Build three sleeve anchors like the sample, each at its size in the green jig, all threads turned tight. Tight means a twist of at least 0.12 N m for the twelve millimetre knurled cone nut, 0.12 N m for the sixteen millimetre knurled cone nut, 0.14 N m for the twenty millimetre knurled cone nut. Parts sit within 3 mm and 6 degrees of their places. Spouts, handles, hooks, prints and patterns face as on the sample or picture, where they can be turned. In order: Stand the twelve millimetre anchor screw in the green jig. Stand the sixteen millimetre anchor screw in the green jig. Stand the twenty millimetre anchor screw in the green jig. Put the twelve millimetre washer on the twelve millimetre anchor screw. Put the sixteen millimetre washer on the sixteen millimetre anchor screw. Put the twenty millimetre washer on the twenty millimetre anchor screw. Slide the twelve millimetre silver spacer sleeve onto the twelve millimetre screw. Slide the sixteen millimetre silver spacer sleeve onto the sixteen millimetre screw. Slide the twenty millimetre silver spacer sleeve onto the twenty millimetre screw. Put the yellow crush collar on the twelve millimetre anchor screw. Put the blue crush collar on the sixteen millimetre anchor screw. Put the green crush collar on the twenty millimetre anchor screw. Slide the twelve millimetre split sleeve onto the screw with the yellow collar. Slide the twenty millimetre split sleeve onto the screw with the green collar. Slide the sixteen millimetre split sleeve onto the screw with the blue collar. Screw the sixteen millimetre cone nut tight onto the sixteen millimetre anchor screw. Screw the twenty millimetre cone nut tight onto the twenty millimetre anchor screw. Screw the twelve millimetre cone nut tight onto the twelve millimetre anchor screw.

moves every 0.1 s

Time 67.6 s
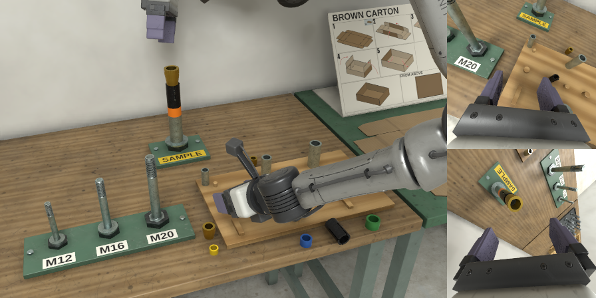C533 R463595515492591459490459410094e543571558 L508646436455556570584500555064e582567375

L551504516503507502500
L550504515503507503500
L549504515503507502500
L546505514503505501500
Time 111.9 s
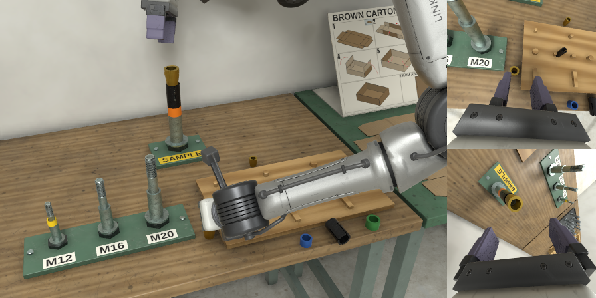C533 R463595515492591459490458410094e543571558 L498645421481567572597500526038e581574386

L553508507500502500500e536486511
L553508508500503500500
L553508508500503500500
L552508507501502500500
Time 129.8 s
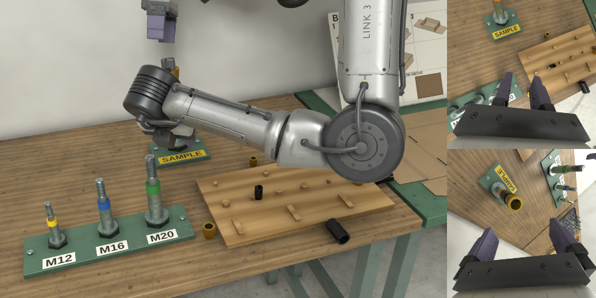C533 R463595515492591459490459410094e543572558 L480617445514578561597500477034e549582385

L534526510483500504500
L535526509483500504500
L534526509482500505500
L534525509482500505500
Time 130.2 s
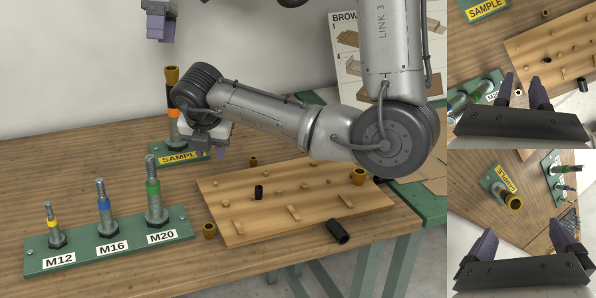C533 R463595515492591459490459410094e543572558 L494628449509592539597500477031e560581388

L534525509483500504500
L534525508483500504500
L534525508483500504500
L532527509485500504500
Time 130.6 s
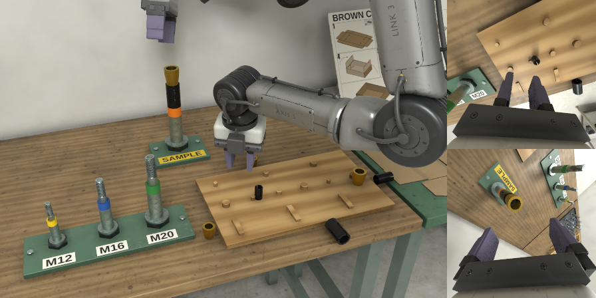C533 R463595515492591459490459410094e543572558 L511641453503599511597500477031e571581395

L528530509489500503500
L518527505494500501500
L507521502e498501504
L500512500
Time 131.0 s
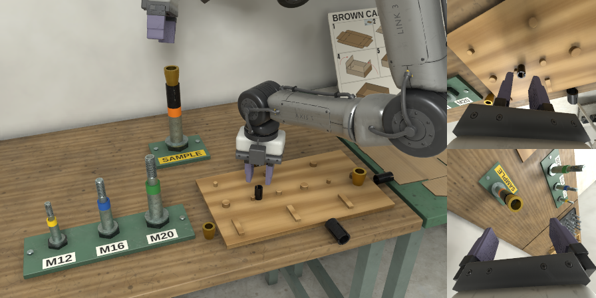C533 R463595515492591459490459410094e543572558 L519652456500600500597500477031e574581401

L499505499
L501501500
hold
hold
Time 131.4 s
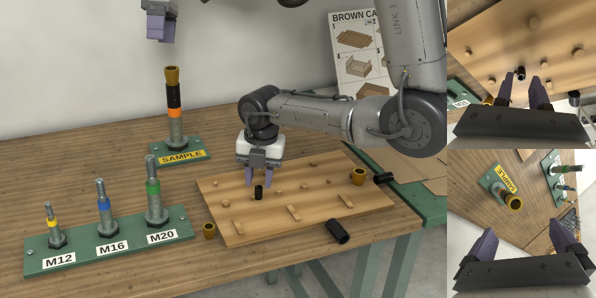C533 R463595515492591459490459410094e543571558 L519653456500600500597500477031e574581401

hold
L500508500
L501516500
L501519500
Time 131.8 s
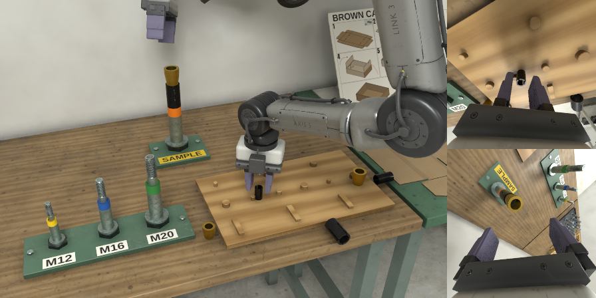C533 R463595515492591459490459410094e543571558 L520658456500600500597500477031e573582401

L500516500
L499509500
L500503500
hold
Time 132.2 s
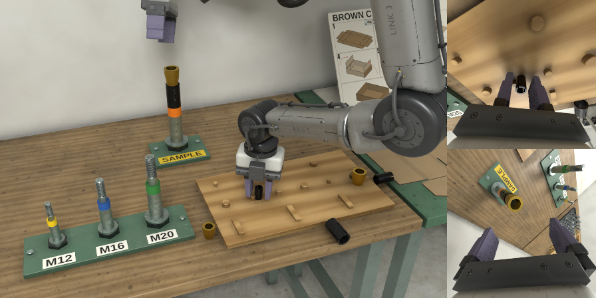C533 R463595515492591459490459410094e543571558 L520661456500600500597500477031e572582403

L500500500500500500481
hold
hold
hold
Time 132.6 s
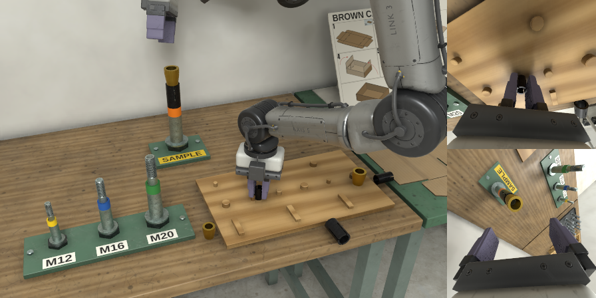C533 R463595515492591459490459410094e543571558 L519661456500600500597500477018e572582403

hold
hold
L500500500500500500494
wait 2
L500489500
L499477499
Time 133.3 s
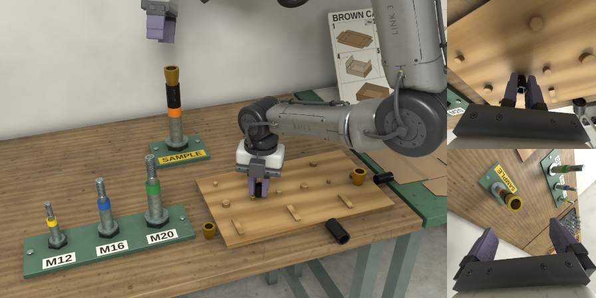C533 R463595515492591459490459410094e543571558 L519658456500600500597500477017e573582402

L493465494e503496488
L485458488e497497484
L473464480500501500500e488500482
L464474473e479502482
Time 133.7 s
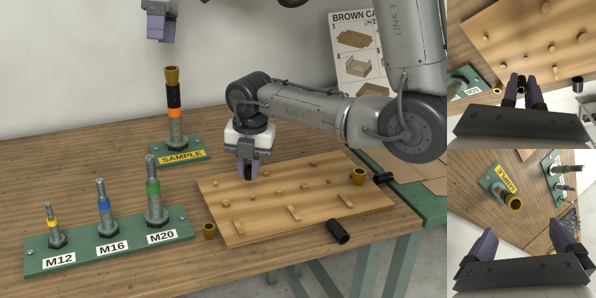C533 R463595515492591459490459410094e543571558 L511643449500600501597500476017e572581396

L458481470499502500500e473502481
L457484469e471501482
L457485469500502500500e471501482
L457485469e470500482
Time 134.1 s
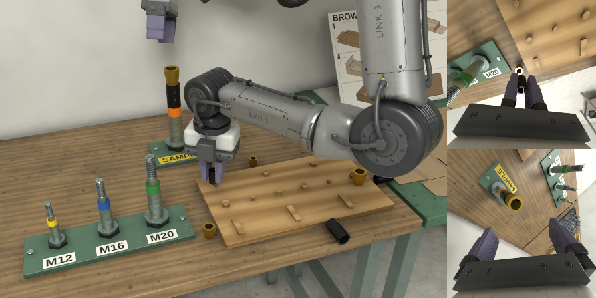C533 R463595515492591459490459410094e543571558 L493636436500600500596500473017e560581388

L456485471500502500500
L453487474
L451489478500502501500
L450491482
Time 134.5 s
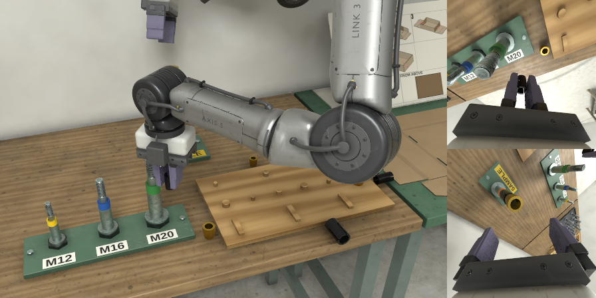C533 R463595515492591459490459410094e543572558 L472630425500600500596500471017e545581383

L448493487499502500500
L446496491
L445497495500502500500e453496508
L446499498e453494510
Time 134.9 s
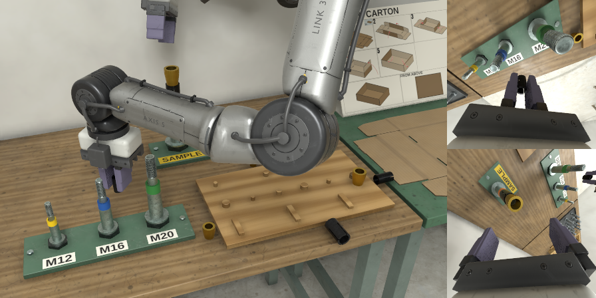C533 R463595515492591459490459410094e543572558 L449629421501600500595499468017e525580385

L445499499500502501500
L445499500
L447500500500502500500
L450501500
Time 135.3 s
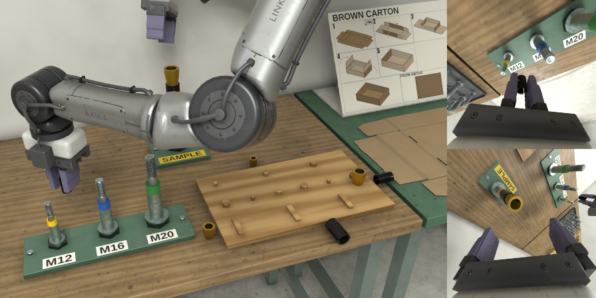C533 R463595515492591459490459410094e543572558 L426629421501600500594499466017e505576393

L464507500
L480512501500500501500
L494511500
L499504500
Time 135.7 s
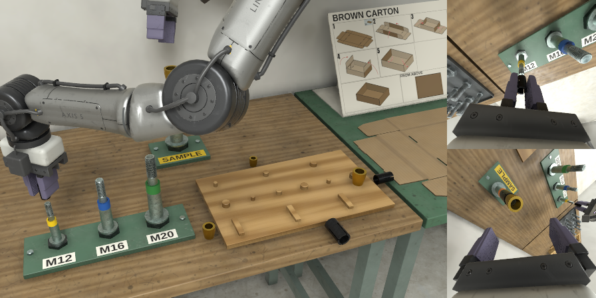C533 R463595515492591459490459410094e543572558 L418632421500600500594500466017e495573398

hold
hold
L501505500
L500509500
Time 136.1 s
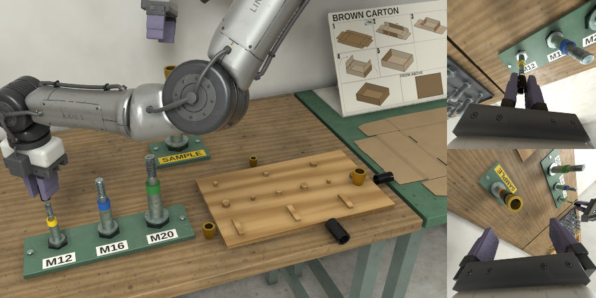C533 R463595515492591459490459410094e543572558 L418633421500600500594500466017e495573398

L500510500
L500510500
L501515500
L500520500
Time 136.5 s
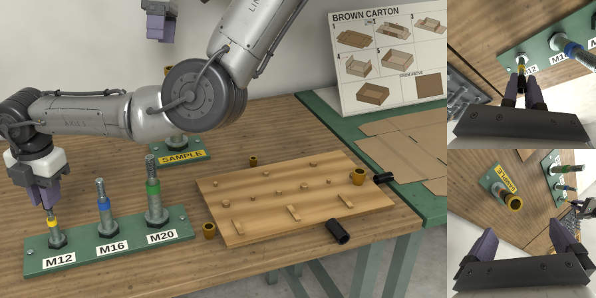C533 R463595515492591459490459410094e543572558 L418639421500600500594500466017e495573400

L500521500
L500517500500500500511
L500510500
hold
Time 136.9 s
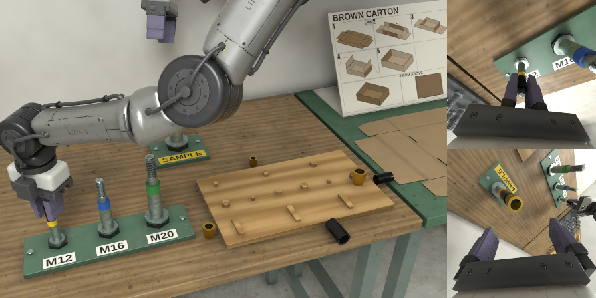C533 R463595515492591459490459410094e543572558 L418645421500600500594500466017e493573403

hold
hold
hold
hold
hold
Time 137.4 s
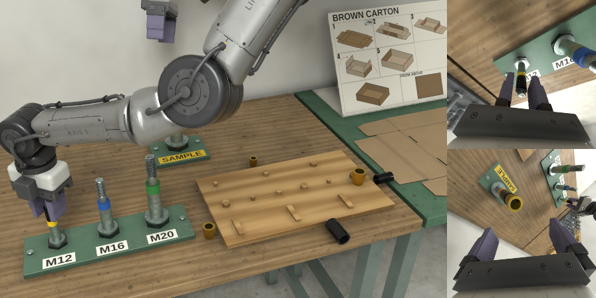C533 R463595515492591459490459410094e543572558 L418645421500600500594500466028e493573403

hold
hold
L500489500
L501476500
L504462499
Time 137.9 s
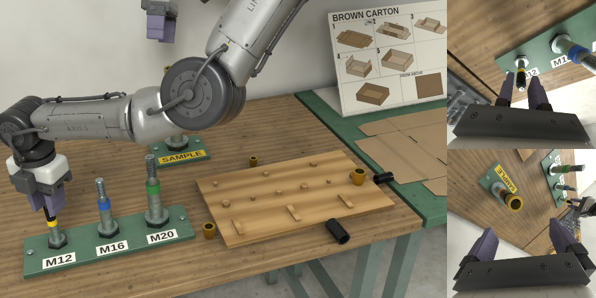C533 R463595515492591459490459410094e543572558 L418640421500600500594500466028e495573401

L511455500e514502478
L527464501501498500500e525506476
L544479502502496499514
L555493503503494498500
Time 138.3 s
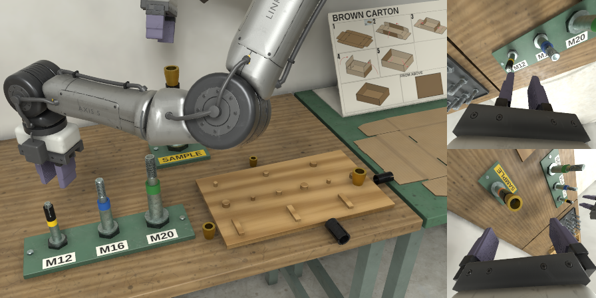C533 R463595515492591459490458410094e543571558 L429625421500600501595501468028e505576392

L556500503505492498500
L556503503506491498500
L557504503506491498500
L557506504507491498500
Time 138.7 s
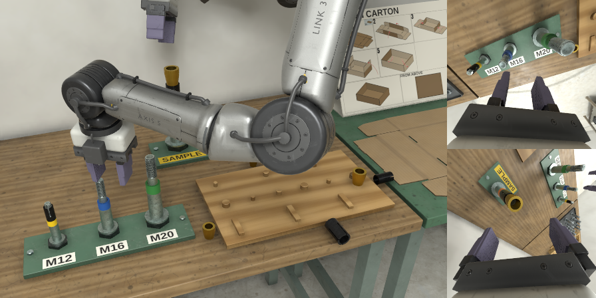C533 R463595515492591459490458410094e543571558 L453626423501600509598501481042e528581387

L555508504507491498500e555503494
L554510504508491498500e556500495
L554512504509491499500e558497498
L554513505511491499500
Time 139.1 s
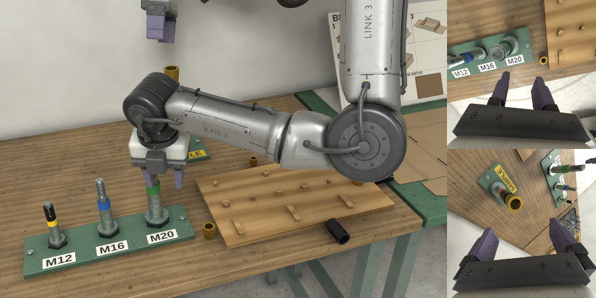C533 R463595515492591459490458410094e543572558 L477630425501598521600500494042e553582386

L553514505512491499500
L552514504513491500500
L552514504514492501500
L553514505515492501500
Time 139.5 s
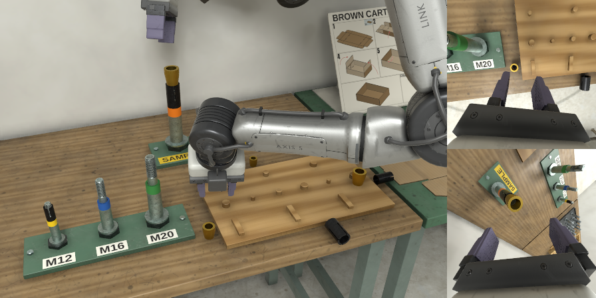C533 R463595515492591459490458410094e543572558 L497635427498593537600500506042e578576388

L552513505516491502500
L551513505517491502500
L549512504517492503500
L547511504517492504500
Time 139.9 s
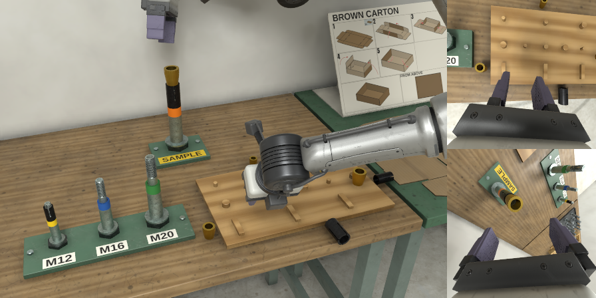C533 R463595515492591459490458410094e543572558 L519641429489581558598500519042e598565390

L546511504517492504500
L545511504517492504500
L544510504516493505500
L545510504515494505500
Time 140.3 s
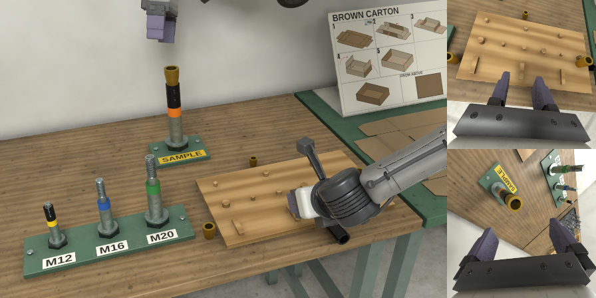C533 R463595515492591459490458410094e543572558 L542646431475561575595500532042e608557393

L544512504513495504500
L532514502507497503500
L517515502
L506511501
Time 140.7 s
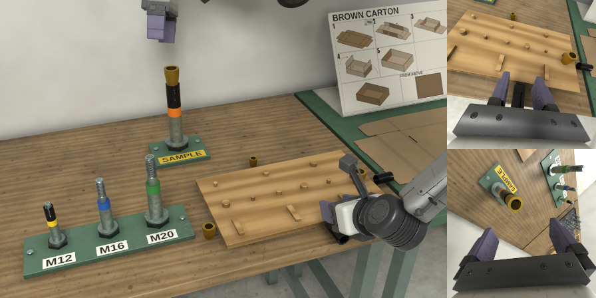C533 R463595515492591459490459410094e543572558 L556652432468550580593500537042e610557400

L502505500
hold
hold
hold
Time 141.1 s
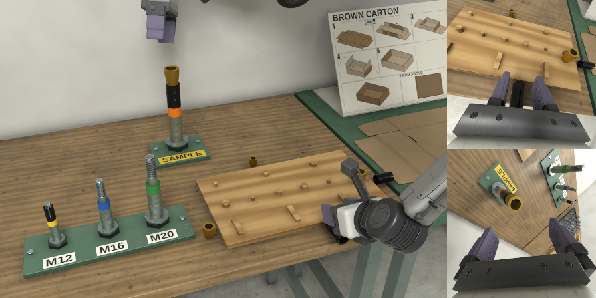C533 R463595515492591459490459410094e543572558 L556653432468550580593500536042e609558400

L499510501500501500500
L499520503500502500500
L499524503500502500500
L500521501
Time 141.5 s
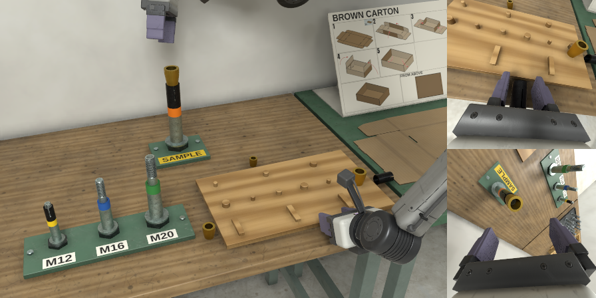C533 R463595515492591459490459410094e543572558 L556661433470550581594500534042e605563401

L500513500
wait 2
L500500500500500500480
hold
L500501500
